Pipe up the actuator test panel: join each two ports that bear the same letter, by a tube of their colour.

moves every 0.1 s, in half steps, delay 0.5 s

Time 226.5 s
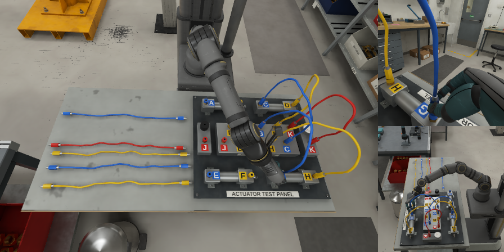C563 R583639281562577514525497403003t515529604i514551606m506538553e518593371

R500484500
R502490500m500500505
Rt499500500
Rm500501503
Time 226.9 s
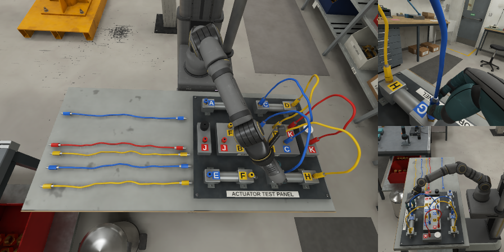C563 R582638280554583513525499403007t515526605i514553606m506538553e522592372

Rm500500502
hold
Rm499500501
R500498502
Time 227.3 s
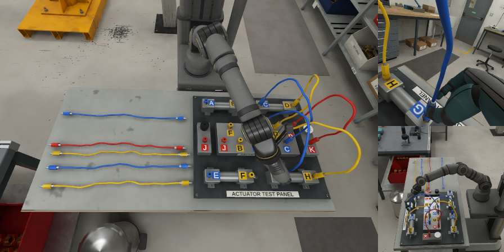C563 R582635280549586513525500403011t514523605i513556606m506537558e524591373

R502496502t499503500i500495500m500499502
Rt499506500i500493500
R502498502i501493500
Rt500505500i501492500
Rt500505500i501493499
Rt500505500
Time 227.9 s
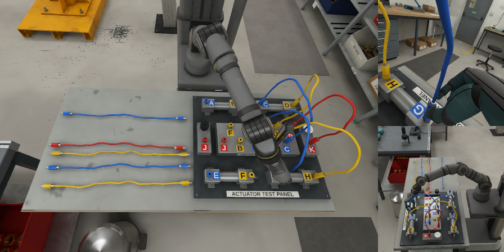C563 R583635280549586513525500403010t513524605i513555606m505537561e524591373

Rt501507498i502490497
Rt502518494i503482493m500500498
Rt503526489i505474488m500500497
Rt503528488i505473486
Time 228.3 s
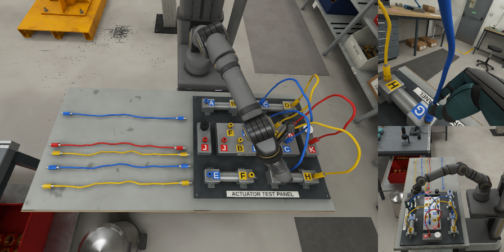C563 R583635280549586513525500403000t512529605i513547607m505536562e525591373

Rm500500497
R500504500
R500508500m500500497
R500512500
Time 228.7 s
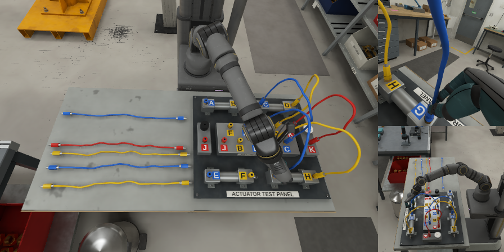C563 R583635280549586513525500403000t513530605i514544606m505536561e525591373

R502516502
R502518502m500500497
R502520500
hold
hold
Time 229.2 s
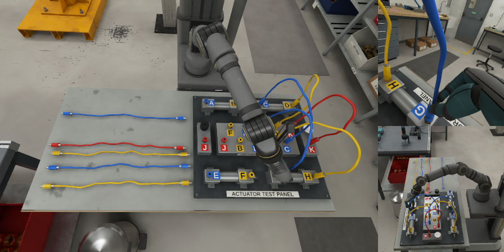C563 R583635280549586512525500403000t512530605i514543606m505537557e525591373

R502524496m500501499
R504528494
R504530494
R504532494
R502534496
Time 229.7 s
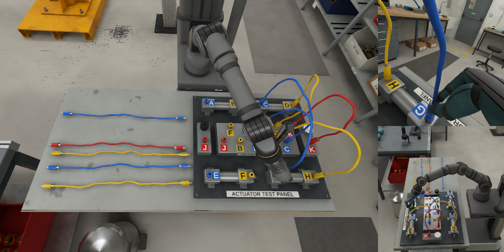C563 R583635281549586512525499403000t512530605i514543606m506537554e525591373

R502536498
R504528502
R504526502
R504516502
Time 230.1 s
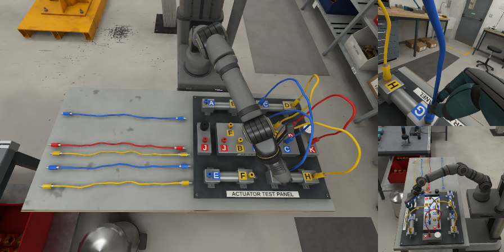C563 R583636280550586512525499403000t513530605i514543606m505538553e525592372

R504502500
R504492500
R502486500
R502486500
R502486500498500500500
